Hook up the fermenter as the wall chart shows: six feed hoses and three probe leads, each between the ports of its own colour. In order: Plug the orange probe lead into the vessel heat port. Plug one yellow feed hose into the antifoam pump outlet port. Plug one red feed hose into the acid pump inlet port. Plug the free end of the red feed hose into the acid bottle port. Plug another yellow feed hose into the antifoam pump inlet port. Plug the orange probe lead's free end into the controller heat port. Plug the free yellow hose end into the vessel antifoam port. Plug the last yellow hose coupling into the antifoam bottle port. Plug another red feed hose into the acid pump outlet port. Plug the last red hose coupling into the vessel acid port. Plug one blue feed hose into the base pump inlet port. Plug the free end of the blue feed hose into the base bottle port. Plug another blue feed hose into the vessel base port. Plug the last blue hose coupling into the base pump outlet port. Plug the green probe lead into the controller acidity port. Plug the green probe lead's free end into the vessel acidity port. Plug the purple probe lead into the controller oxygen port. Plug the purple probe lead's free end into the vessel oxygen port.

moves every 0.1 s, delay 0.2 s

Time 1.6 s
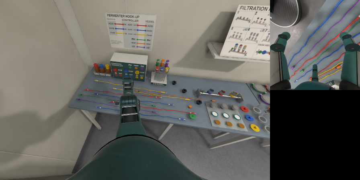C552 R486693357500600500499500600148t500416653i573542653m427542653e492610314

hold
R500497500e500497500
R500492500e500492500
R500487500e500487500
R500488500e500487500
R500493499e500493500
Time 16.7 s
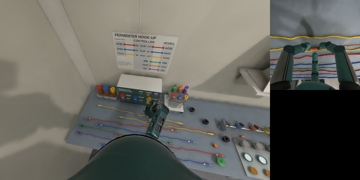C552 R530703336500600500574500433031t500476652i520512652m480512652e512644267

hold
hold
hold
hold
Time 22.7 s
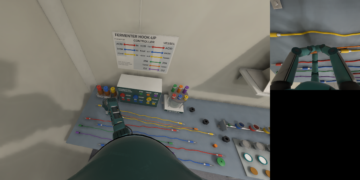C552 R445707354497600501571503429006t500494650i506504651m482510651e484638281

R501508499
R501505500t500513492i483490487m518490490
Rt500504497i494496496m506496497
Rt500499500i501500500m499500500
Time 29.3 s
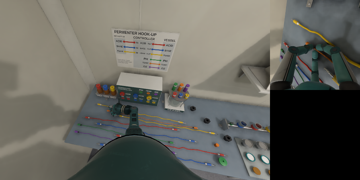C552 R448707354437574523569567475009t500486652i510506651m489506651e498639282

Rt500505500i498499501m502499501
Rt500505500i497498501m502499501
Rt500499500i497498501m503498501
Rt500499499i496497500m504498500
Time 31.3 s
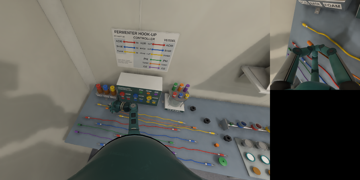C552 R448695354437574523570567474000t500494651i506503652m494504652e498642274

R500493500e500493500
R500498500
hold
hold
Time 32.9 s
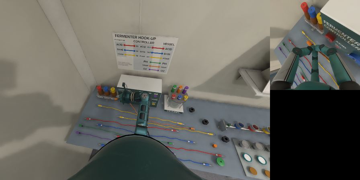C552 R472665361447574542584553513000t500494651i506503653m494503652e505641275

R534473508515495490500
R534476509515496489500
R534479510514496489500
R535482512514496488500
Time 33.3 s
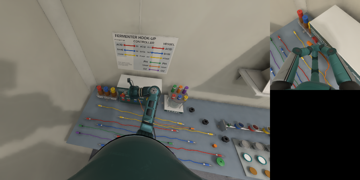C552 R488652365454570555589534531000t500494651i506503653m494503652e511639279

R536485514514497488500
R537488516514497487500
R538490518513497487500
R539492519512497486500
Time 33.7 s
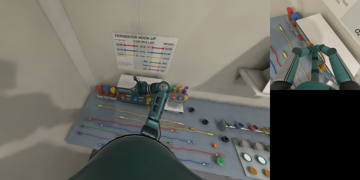C552 R504643370463564567591510541000t500494651i506503653m494503652e517636284

R541494520511497485500
R541495520510496485500
R542496519509496484500
R542497517508495483500
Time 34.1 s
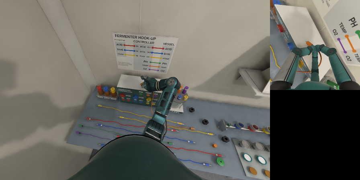C552 R521640379472557577588483545000t500494651i506503653m494503652e524630289

R541497515507494483500
R541496512505493483500
R540496509503492483500
R540495505502492483500
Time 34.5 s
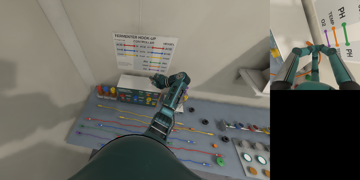C552 R540638387478553582576457548000t500494651i506503653m494503652e532622295

R539495502502491484500
R539494499501491484500
R538494495499491484500
R538494491498490484500
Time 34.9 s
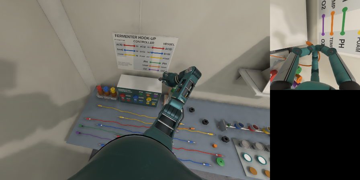C552 R558636389481555581556438555000t500494651i506503653m494503652e541610300

R539495488498490484500
R540498485498490484500
R538501483498491484500
R533503484497493486500
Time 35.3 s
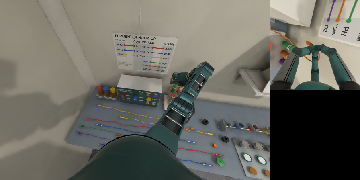C552 R573634386482560578534429562000t500494651i506503653m494503652e549599302

R525505486497494489500
R514503492
hold
hold
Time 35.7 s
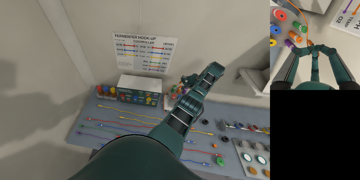C552 R590636378485566573507427568000t500494651i506503653m494503652e554594301

R499501500500500499500
hold
hold
hold
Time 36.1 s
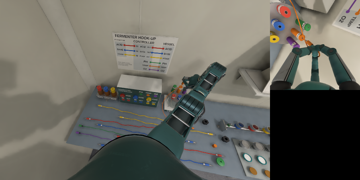C552 R591636378486567573505427568000t500494651i506503653m494503652e555594301

hold
R499500500
R498504496t500522485i469482473m529483475
R498508492t500523484i468482472m530483474
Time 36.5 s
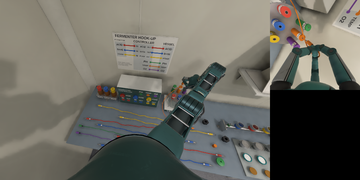C552 R591636378486567573505427568000t500494651i506503653m494503652e554594301

R499506494i468482471m530483473
hold
R500502502t500523484
R501505504
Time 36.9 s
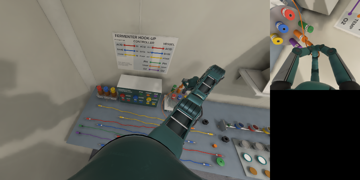C552 R591638376486567573505427568000t500494651i506503653m494503652e554598299

R502505504
R502504504
R502503503
R501503503
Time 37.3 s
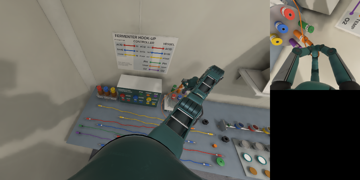C552 R591640377486567573505427568000t500494651i506503653m494503652e554596300

R501504503
R501505503
R500506502
R499506501
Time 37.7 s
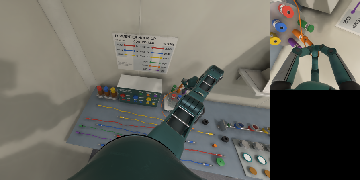C552 R592641379486567573505426568000t500494651i506503653m494503652e555593301

hold
hold
hold
R499502500i469482472m529483474
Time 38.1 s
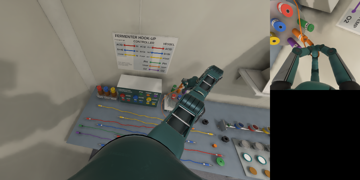C552 R592641379487566574505426567000t500494651i506503653m494503652e555593301

R499499500t500522486i470483474m528484476
R499495500t500521486i471483475m527484477
R499492499t500520487i471484476m526485478
R498491495
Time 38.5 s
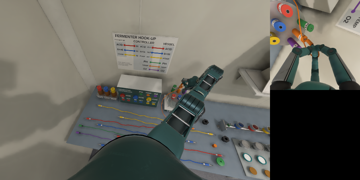C552 R592640379486566573505426567000t500494651i506503653m494503652e555593301

R497493491i472484477m526485479
R498496494m525485479
R499498498t500519487i473484477
Rt500519488
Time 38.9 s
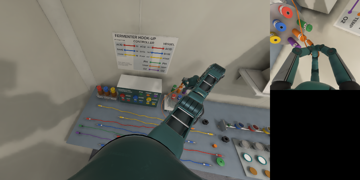C552 R591638377486567573505427568000t500494651i506503653m494503652e554596300

Rm525486480
Ri473484478
R500500500t500521486i470483475m527484477
R502501497t500523484i469482472m529483474
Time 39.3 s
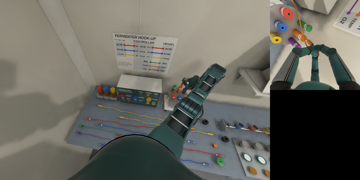C552 R591637376486567573505427568000t500494651i506503653m494503652e554596299

R504503494i468482471
R503503495m530483473
R502502499t500523484
R502504504
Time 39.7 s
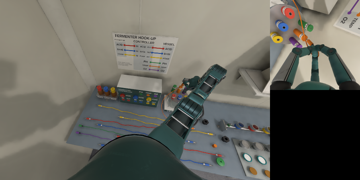C552 R592637375486567573505427568000t500494651i506503653m494503652e555597299

R502506507
R502506506
R502505504
R502503504
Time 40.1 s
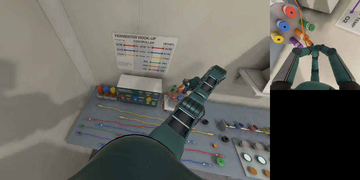C552 R593639376486567573505427568000t500494651i506503653m494503652e555595300

R501504503
R500504503
R500504503
R497504502
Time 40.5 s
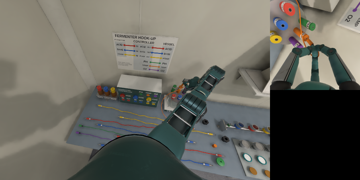C552 R594641378486567573505427568000t500494651i506503653m494503652e556591301

R494505501
R494505500
hold
hold
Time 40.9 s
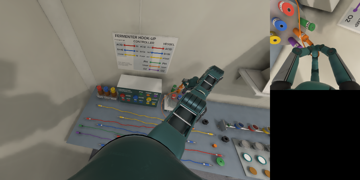C552 R593642379487566574505426567000t500494651i506503653m494503652e555591301

hold
hold
R500507500
R500510500
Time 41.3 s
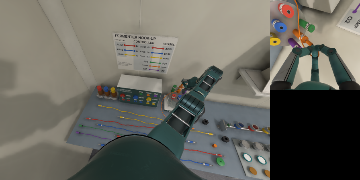C552 R592642379486566573505426567000t500494651i506503653m494503652e555593301

R500511499
R500513498t500521486i470483474m527484477
R500515499t500518489i474485479m524486481
R500516499
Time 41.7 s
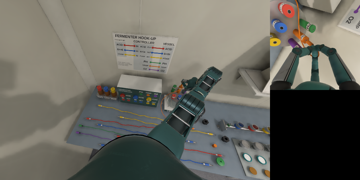C552 R593643379487566574505426567000t500494651i506503653m494503652e555593301

R499518499t500513492i479488484m519489486
R500518499t500509495i483490488m515491490
R500521498t500505498i488493493m510494494
R499523498t500503499i492495495m506496497
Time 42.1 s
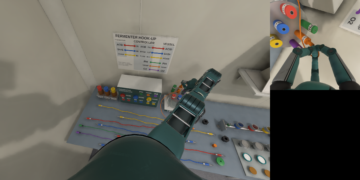C552 R593645379487566574505426567000t500496650i506503653m494503652e556593302

R500524499
R501518501t500503498
R499518501m509495495
R498516501i486492493m510494495
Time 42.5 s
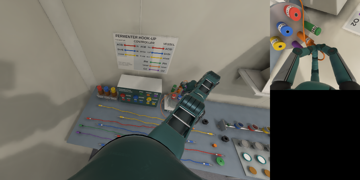C552 R593648379486565575504425566001t500495651i510506654m491505653e556593302

Ri486492493m511494494
R500504502t500504498i485491492m512493493
Ri484491491m513492492
Rt500505497i483490490m515492491
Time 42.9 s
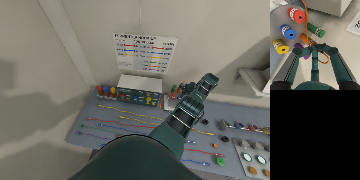C552 R592652377486566574505426567002t500496651i511506654m490506654e555595300

R501504502t500506497i482490490m516491491
Ri481489489m517490490
Rt500507496i480488488m518490489
hold
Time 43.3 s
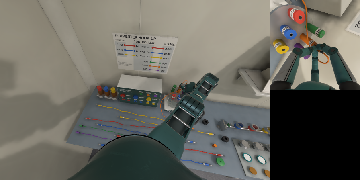C552 R593652377486566573505426567001t500497650i510506654m490506654e556594301

R500501502t500501498i486492491m512493492
R500499501t500490501i498499496m501499496
R500498501t500483503i506504498m493504499
R500496500t500493503i500500499m500500499
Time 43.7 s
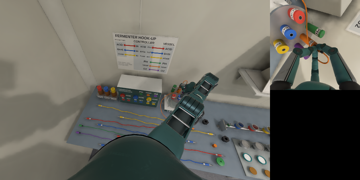C552 R592652377486567573505427568002t500496650i510506654m490506654e555594300

R500494498t500494502i504502500m496502501
R501493495t500493500i508505500m493504500
R502493490t500488500i512507500m490506500
R503494486i509505500
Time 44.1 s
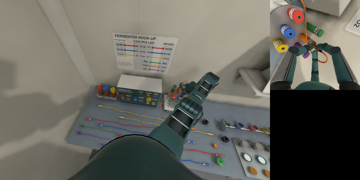C552 R592650376486567573505427568014t500484653i513508652m487508653e554596299

R503494484i504502500
R502492486
R501494492
hold
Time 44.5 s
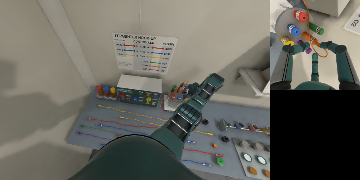C552 R593647370487567573505427568036t500474653i523513652m478513653e554602296

R500500500
hold
R499500499
R497497493
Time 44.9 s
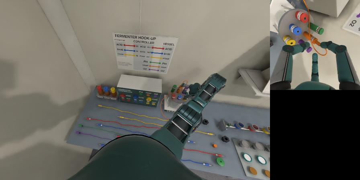C552 R594646369486567573505427568036t500474653i523513652m477513653e554603294

R493494489501501501500t500503500i498499500m503498500
R482497492504502502500t500506500i496498500m505497500
R471501500506503503500i496498500
R460504512505505505500t500505500i496498500m504498500
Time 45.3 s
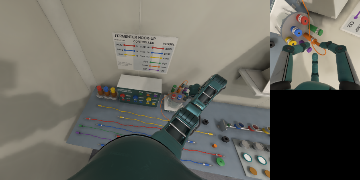C552 R591644366487566574507426567034t500475653i522513652m479512653e553607292

R455505521504507507500t500503499i497498499m503498499
R453505526502508507500t500511495i487493494m513492493
R454503528500509507500t500502499i498499499m502499499
R454502528497510508500t500498502i501501502m498501502
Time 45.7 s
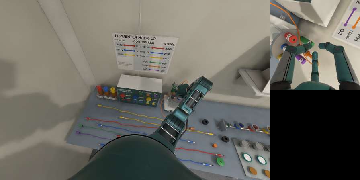C552 R574646372489560580519423561022t500481652i518510652m484509652e543619290

R454502527495510508500
R453501526494510507500t500497501
R452501525493510507500
R451502523492511507500
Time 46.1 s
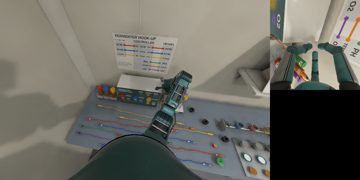C552 R556647383494562578534428560019t500482653i516509652m485509652e532621296

R451501520491511506500
R449500516490510506500
R448500511490510506500
R448500508490510505500
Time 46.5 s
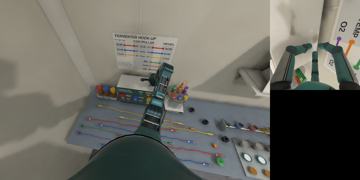C552 R532648394500572569552441561021t500481652i517510653m484509653e522618304

R447500505490509505500
R447499501490509505500
R447500497489509505500
R448499494489509505500
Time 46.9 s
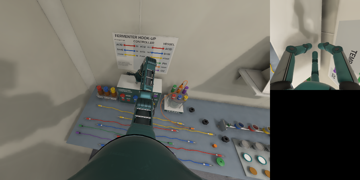C552 R509648396504582557566455561021t500481652i517510653m484509653e510613311

R448499491489509505500
R449500489489509505500
R449500487489509505500
R449500484489509505500
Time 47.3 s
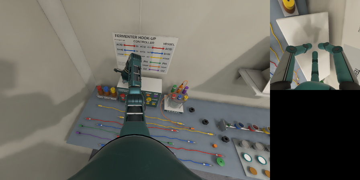C552 R485648393505591541577470557021t500481652i517510653m484509653e499609315

R450502482489509504500
R451502481490508504500
R452503480490508505500
R453505479490509505500
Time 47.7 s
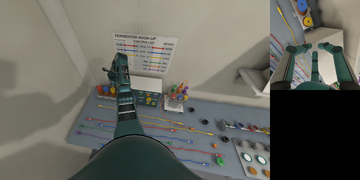C552 R463649385503597525586484549021t500481652i517510653m484509653e488606316

R454507479490509505500
R454509478490509505500
R456511478490509504500
R463512481492508503500
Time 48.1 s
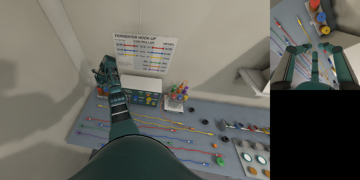C552 R442652376499600510592497538021t500481652i517510653m484509653e479605315

R472510485495507503500
R485506492497504502500
hold
hold
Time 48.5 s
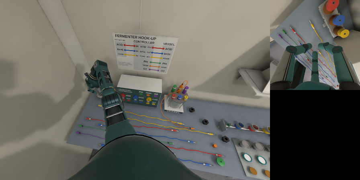C552 R427656368495600499596505527021t500481652i517510653m484509653e472605312

R501500500
hold
R500503499e500504500
R500509500e500509500
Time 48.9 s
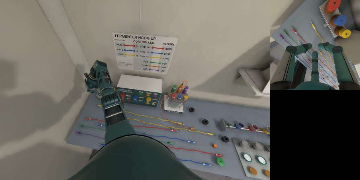C552 R426656368495600499596505527021t500481652i517510653m484509653e471605312

R500514500e500515500
R500518501e500519500
R500524500e500522500
R500528500e500522499
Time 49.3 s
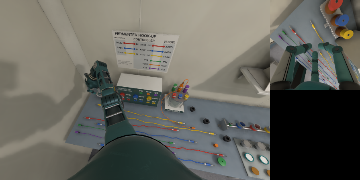C552 R427656368495600499596505527021t500481652i517510653m484509653e471604312

R500525500e500521500
R500520500e500521500
R500519500e500521500
R500520500e500521500
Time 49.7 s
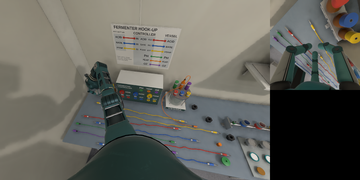C552 R427658367495600498596505527021t500481652i517510653m484509653e471604312

R501521500e500522500
R500521500e500522500
R500522500e500521500
R500521500e500520500
